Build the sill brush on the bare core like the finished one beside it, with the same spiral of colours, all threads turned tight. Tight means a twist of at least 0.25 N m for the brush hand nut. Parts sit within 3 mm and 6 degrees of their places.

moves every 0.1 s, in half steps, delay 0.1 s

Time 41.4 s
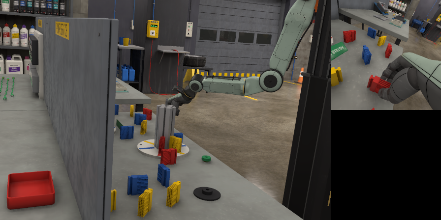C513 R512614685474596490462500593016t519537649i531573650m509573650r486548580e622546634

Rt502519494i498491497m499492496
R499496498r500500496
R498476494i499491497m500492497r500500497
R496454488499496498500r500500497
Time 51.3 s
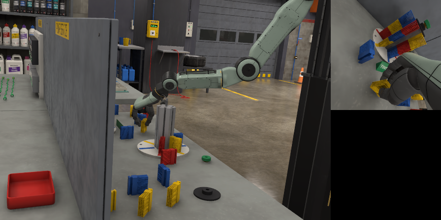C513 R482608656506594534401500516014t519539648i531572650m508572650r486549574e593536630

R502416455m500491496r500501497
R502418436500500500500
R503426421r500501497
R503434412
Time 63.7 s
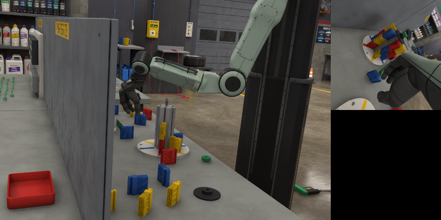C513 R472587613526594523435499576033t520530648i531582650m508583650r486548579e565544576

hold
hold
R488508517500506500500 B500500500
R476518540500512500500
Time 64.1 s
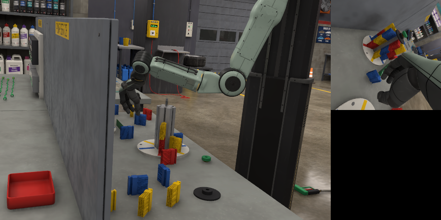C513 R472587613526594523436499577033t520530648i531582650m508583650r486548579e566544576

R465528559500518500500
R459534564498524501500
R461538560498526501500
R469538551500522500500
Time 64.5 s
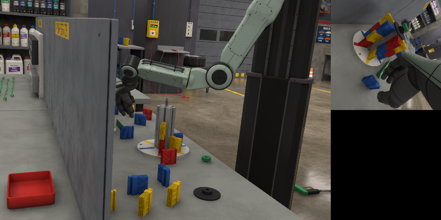C513 R464595628530594517451500587033t520530648i531582650m508583650r486548579e550537581

R481534534501514502500
R490528516501506502500
R497518505501502502500
hold
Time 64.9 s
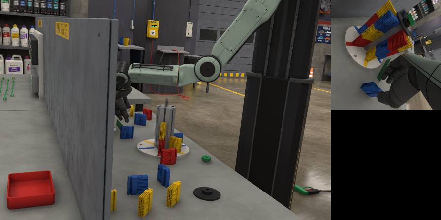C513 R461601632532594515457500590033t520530648i531582650m508583650r486548579e543533584

hold
hold
R500516500
R500534500
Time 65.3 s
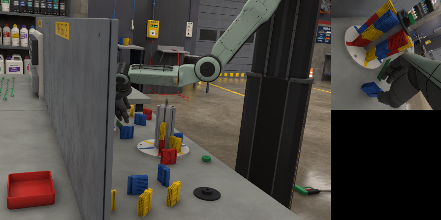C513 R461603632531594515457500590033t520530648i531582650m508583650r486548579e543533584

R502544499
R500544500t500502500i500498500m500497499
R500536500t500505500i500494500m500494499
R500526500t500508500i500491500m500491500
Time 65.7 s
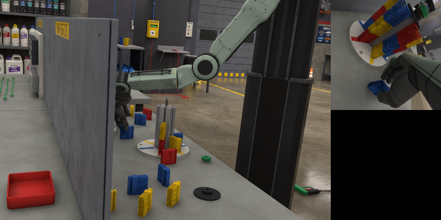C513 R461612632531594515457500590028t520532648i531580650m508580650r486548579e541531584

R502514499t500510500i500490500m500490500
Rt500509500i500494500m500495500
Rt500499500i499499500m500499500
Rt501505498i499496498m500497498r500500499
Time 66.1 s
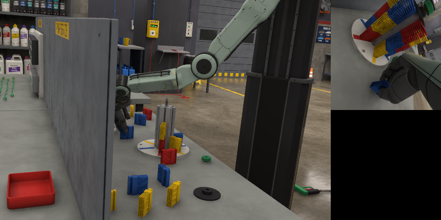C513 R461614632531594515457500590016t519538649i531573651m508573650r486548579e540531584

R500502500t501513495i498493497m499493496r500500496
Rt502519494i499491497m499491496
Rr500500496
R502494499i499491497r500500497
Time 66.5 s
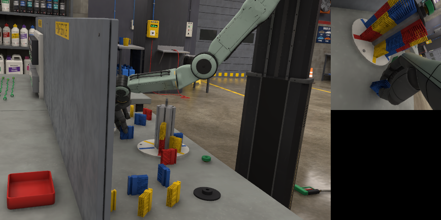C513 R461614632531594515457500590014t520539648i531572650m508572649r486549575e540531584

R505474493498498501500r500500497
R509456485498496501500r500501497
R516452472500488500500
R521456460502480499500r500501497
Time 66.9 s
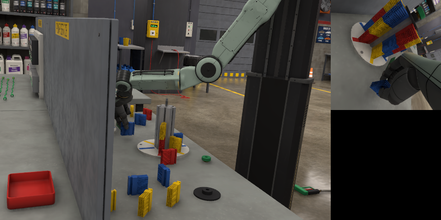C513 R462606629529594516453500588014t519539648i531572650m508572649r486549571e547535582

R526460453502474499500
R526462453500468500500r500501497
R528464452499464498500
R529464450500464497500
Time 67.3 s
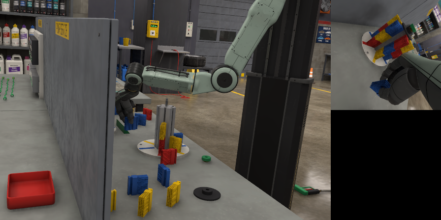C513 R468597619525594523433500575014t519539648i531572650m508572649r486550568e563543578

R528466449502464499500
R527468450500462500500
R527468450500462500500
R529468450499462498500
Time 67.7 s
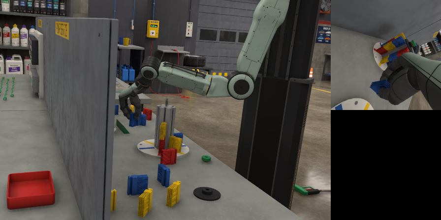C513 R474590608517594530415499553014t519539648i531572650m508572649r486551568e577547575

R529468450499462498500
R528468452500464500500r500501499
R529468450500464500500
R529468450499462498500
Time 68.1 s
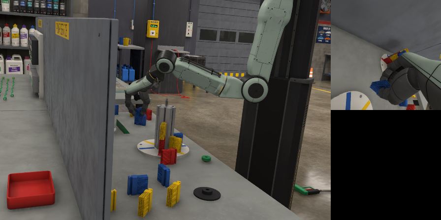C513 R480582597508594534404499526014t519539648i531572650m508572649r486551567e589548574

R532468454499462498500
R533468455499464498500
R534468457497464500500
R536466458498462501500
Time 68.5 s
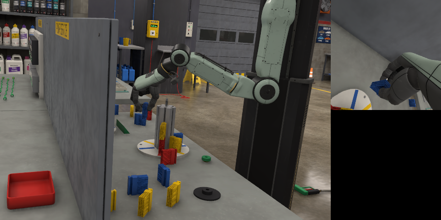C513 R487575587498594534400499498014t519539648i531572650m508572649r486552567e599549574

R537466460500462500500
R542466463499462498500
R546466471499464498500
R549466481499464498500
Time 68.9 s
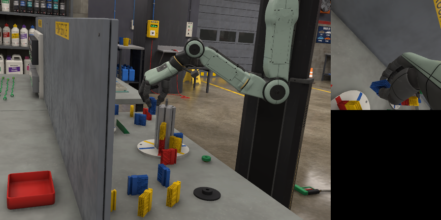C513 R496567579488594533405498469014t519539648i531572650m508572649r486552567e608548574

R553470493499462498500
R556476509499462498500
R553482524499464498500
R546488535499466498500
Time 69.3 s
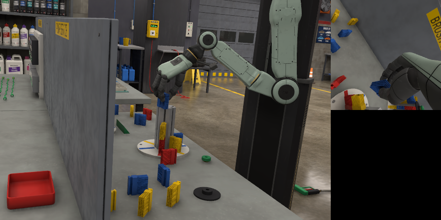C513 R506562579480594529416498446014t519539648i531572650m508572649r486552567e615547572

R540494540499470498500
R541500544500474497500
R543504547500476497500
R541508544500478497500
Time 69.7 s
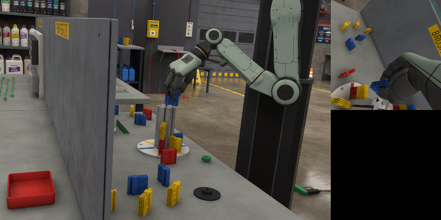C513 R516560589473594523432498427014t519539648i531572650m508572649r486552567e615547564

R529520533500488497500
R518528522500496497500
R509520511
hold
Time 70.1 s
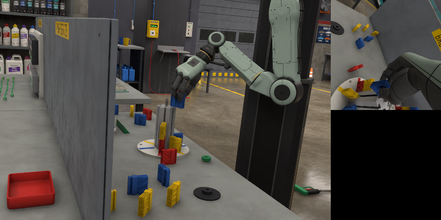C513 R521564594472594521437499423014t519539648i531572650m508572649r486552567e614546561

hold
R501500502502498499500
R503500500504496499500
R500504500
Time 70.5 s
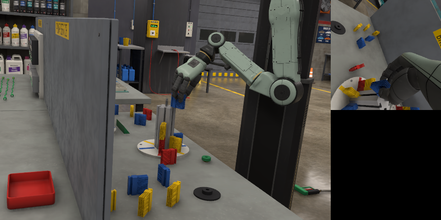C513 R521565594473594522438500422014t519539648i531572650m508572649r486552567e614546562

R500508500
R500508500
R500508500
R500508500
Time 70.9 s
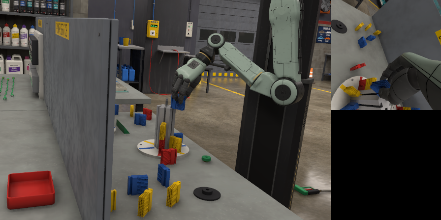C513 R521566594473594522438501422014t519539648i531572650m508572649r486552567e615546561

R500508500
R502506499
hold
hold
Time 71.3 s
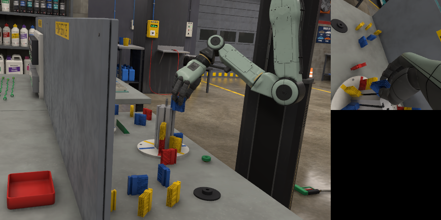C513 R521568594473594522438501422014t519539648i531572650m508572649r486552567e615546561

hold
R500508500
R500520500
R500528500
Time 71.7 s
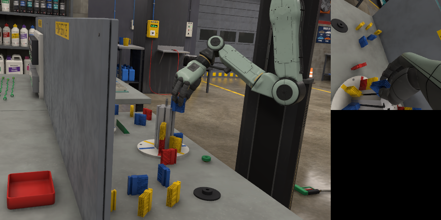C513 R521570594473594522438501422014t519539648i531572650m508572649r486552567e616546560

R500534500
R500556500
R500578500
R500578500
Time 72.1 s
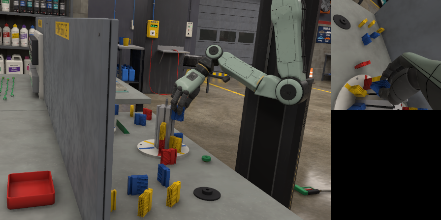C513 R521580594473594522438501422014t519539648i531572650m508572649r486552567e618545559

R500568500
R500552500
R503538500
R503522500
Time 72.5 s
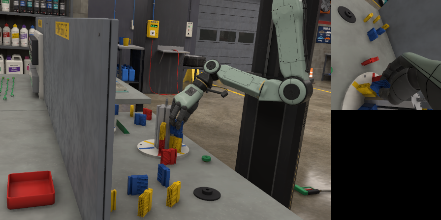C513 R521594594473594522438501422014t519539648i531572650m508572649r486552567e620544557

R500512500t501518494m500492497
hold
hold
Rt501513496i499493498m499494498
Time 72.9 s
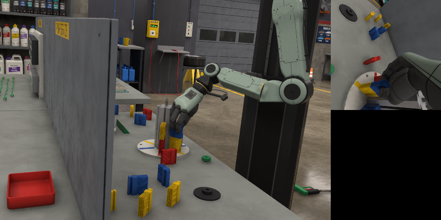C513 R521596594473594522438501422014t519539648i531572650m508572650r486552567e621544557

Rt500504499i500498499m500498499
Rt500499500i500501500m500500499
Rm500501500
Ri500501500m500501500
Rt500499500i500501500m500501500
R500496500i500501500m500501500
R500474500t500495500i500505500m500506500r500499501
R503452495500498500500t500493500i500508500m500508500r500498506
